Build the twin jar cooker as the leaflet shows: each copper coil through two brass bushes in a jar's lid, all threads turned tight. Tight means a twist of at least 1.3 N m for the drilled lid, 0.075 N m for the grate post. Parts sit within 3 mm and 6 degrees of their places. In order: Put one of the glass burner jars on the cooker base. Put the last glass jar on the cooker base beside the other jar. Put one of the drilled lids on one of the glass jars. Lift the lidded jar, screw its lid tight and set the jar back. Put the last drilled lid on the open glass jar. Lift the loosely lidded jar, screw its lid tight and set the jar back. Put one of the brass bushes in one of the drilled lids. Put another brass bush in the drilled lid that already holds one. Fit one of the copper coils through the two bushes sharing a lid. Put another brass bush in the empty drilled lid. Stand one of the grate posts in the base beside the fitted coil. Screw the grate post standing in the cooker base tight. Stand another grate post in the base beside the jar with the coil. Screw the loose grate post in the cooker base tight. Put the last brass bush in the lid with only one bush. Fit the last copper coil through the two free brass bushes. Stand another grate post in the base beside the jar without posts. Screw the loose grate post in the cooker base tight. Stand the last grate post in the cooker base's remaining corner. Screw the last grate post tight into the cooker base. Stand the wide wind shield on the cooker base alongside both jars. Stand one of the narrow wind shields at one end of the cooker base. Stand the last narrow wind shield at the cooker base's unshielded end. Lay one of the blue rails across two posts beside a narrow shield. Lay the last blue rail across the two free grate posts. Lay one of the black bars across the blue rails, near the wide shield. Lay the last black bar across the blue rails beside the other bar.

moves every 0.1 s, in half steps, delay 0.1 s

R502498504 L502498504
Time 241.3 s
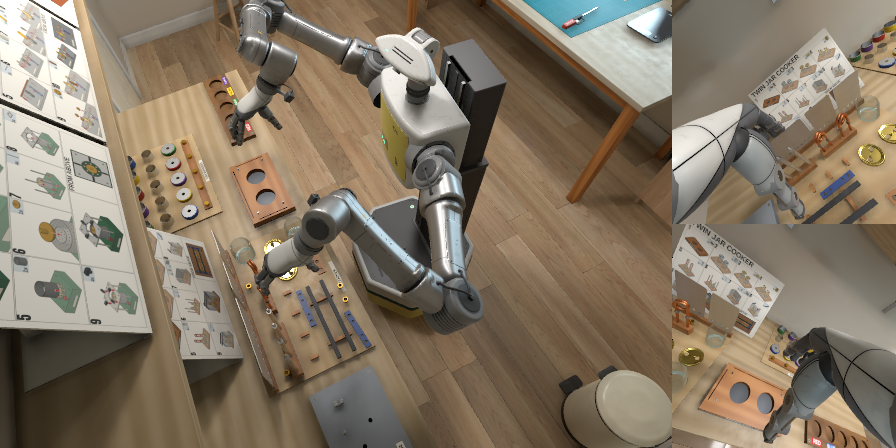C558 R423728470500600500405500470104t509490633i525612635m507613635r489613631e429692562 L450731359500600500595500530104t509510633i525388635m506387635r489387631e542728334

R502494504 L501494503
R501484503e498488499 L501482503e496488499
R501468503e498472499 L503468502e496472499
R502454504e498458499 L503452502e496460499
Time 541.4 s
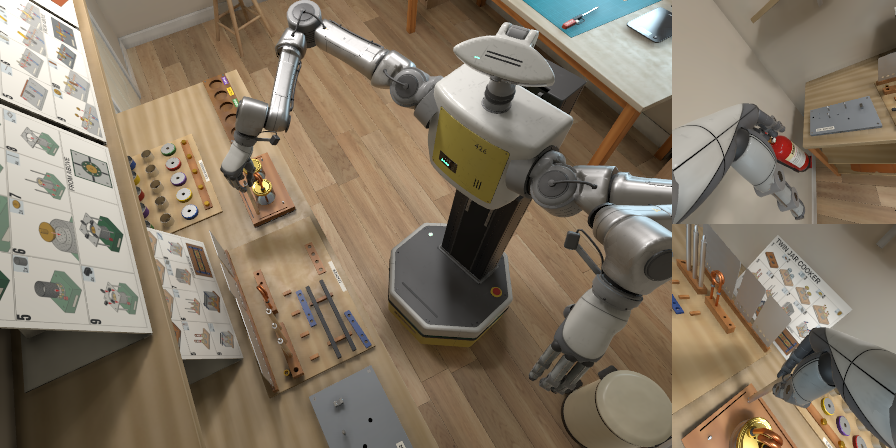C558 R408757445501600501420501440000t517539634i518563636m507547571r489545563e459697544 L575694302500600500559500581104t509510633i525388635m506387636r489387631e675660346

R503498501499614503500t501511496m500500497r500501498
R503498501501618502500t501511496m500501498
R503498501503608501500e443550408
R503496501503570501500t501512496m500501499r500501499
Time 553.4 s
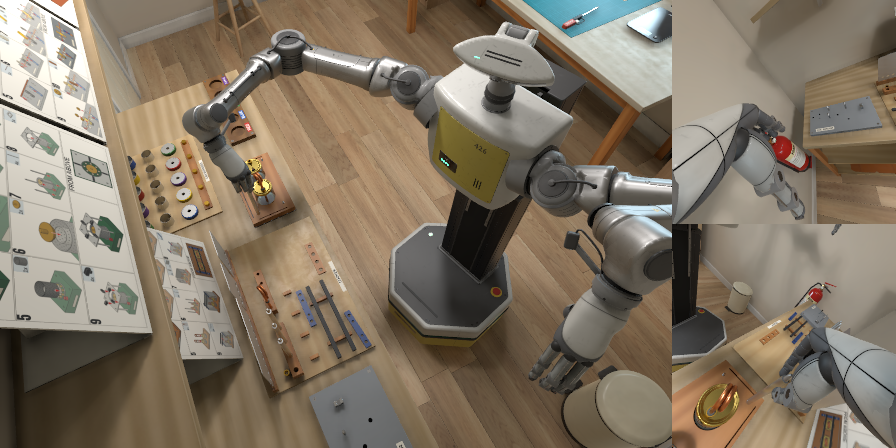C558 R408757445500600500563500422008t516533634i517569635m507547580r489544571e447704527 L575694302500600500559500581104t509510633i525388635m506387636r489387631e676660346

R501500502500506500500t500503500i500497500
R503500501500508500500t500504500
R503498501500508500500i500496500
R503498501501506502500t500503500i500496500
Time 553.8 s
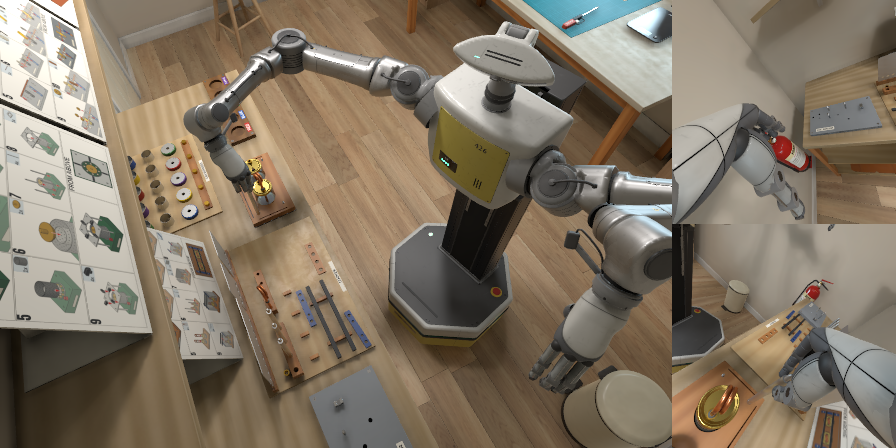C558 R408757445500600500559500419004t516537634i517566635m507547580r489544571e448704528 L575694302500600500559500581104t509510633i525388635m506387636r489387631e676660346

R503498501501514502500t500503500i500496500
R501498502500550500500t501503500i500501500
R501498502500588500500t500502499i500497499
R502498503500606500500t500506498i501492498m500500498r500500498
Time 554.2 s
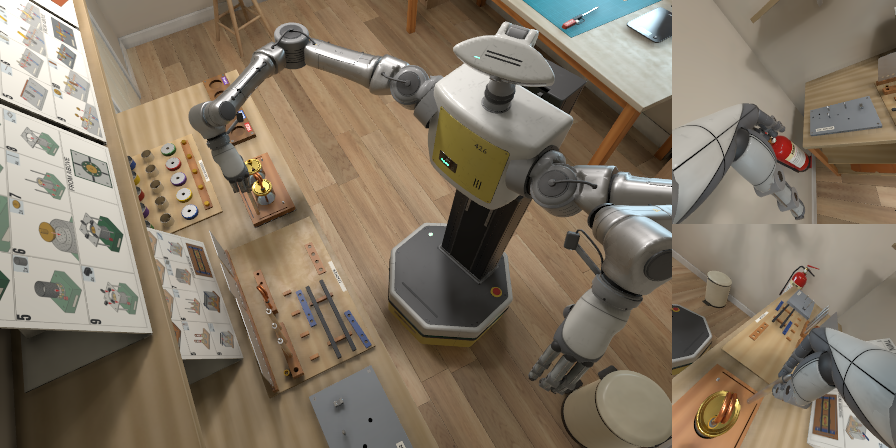C558 R408757445500600501530501405002t517539634i517565636m507547580r489544571e452700535 L575694301500600500559500581104t509510633i525388635m506387636r489387631e676660346

R503498505498604501500t500510497i502486496m500500496r500500497
R502498503498598504500t500510497r500500497
R503498501498594504500t500509497i502487495m500500497r500500497
R503498501497594502500t500509497i502487495m500500497r500500497
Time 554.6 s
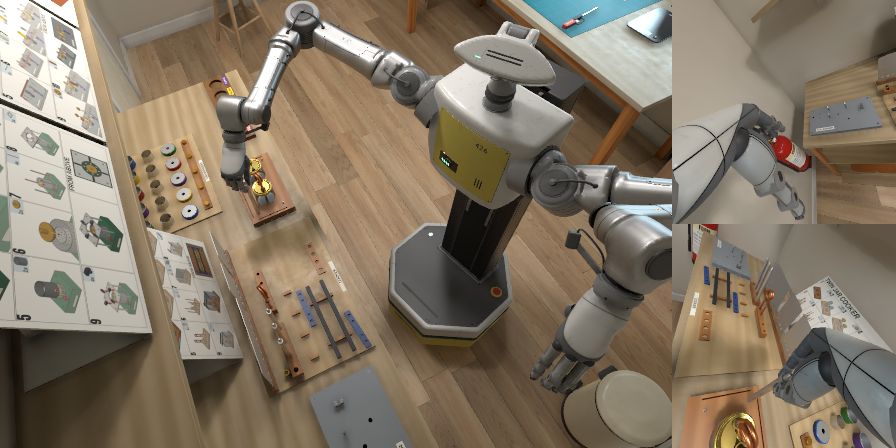C558 R408757445501600502461502408000t517540634i517564635m507547576r489544567e459693544 L575694301500600500559500581104t509510633i525388635m506387636r489387631e675660346

R504498502497596502500t500510497m500500497r500500497
R504498502498600501500t500510497m500500497r500501497e487516487
R503498501499606503500t500509497i502488496m500500497r500501497
R502496499501612502500t500509497m500500497r500501497
